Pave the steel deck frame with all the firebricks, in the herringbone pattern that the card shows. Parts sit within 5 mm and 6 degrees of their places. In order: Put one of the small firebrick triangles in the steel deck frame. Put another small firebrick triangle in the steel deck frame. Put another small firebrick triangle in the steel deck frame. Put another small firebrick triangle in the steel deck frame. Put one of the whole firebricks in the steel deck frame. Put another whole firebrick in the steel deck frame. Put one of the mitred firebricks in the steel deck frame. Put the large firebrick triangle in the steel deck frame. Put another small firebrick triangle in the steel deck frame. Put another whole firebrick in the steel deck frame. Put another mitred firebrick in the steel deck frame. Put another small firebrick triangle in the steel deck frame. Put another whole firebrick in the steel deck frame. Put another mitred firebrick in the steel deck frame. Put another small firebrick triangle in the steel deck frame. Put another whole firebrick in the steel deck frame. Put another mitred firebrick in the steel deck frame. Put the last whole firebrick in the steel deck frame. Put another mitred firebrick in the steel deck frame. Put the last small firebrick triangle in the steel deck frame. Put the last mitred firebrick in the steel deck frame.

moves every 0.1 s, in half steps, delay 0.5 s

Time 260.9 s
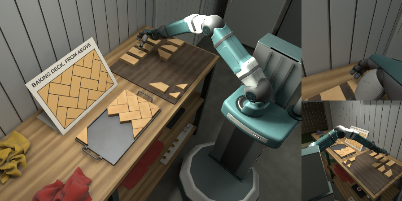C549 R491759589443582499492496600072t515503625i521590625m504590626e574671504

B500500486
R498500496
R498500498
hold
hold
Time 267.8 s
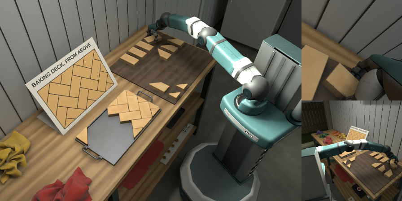C549 R512771617500600501446499584048t516515624i521577625m504578625e576698521

hold
hold
hold
R497498484500498500500
R495498467
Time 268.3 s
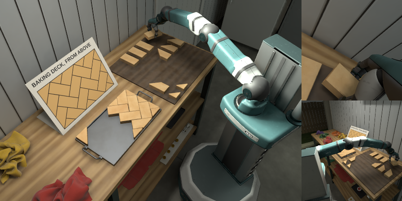C549 R512761617500600501446499584048t515515624i521577625m504577625e577693520

R490498447500494500500
R486498427500492500500
R482498408500490500500
R481496396500488500500
R475498388500486498500
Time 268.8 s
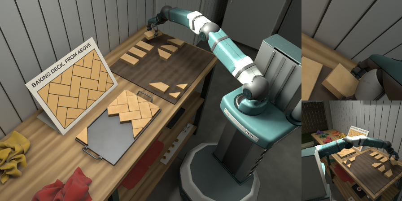C549 R512761615500600501446499584048t515515624i521577625m504578625e577691520

R470498381498484498500
R466500377498482498500
R464498377500482500500
R462498378500482500500
R458498380498480500500
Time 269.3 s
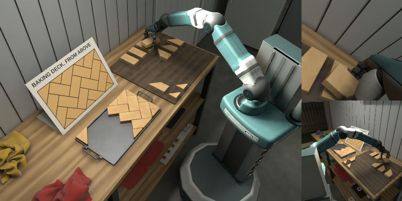C549 R507761593500600502438498579048t515515624i521577625m504577625e577671510

R454500380498478498500
R452500380498478498500
R450500379498478500500
R448498381500478500500
R446498383500478500500
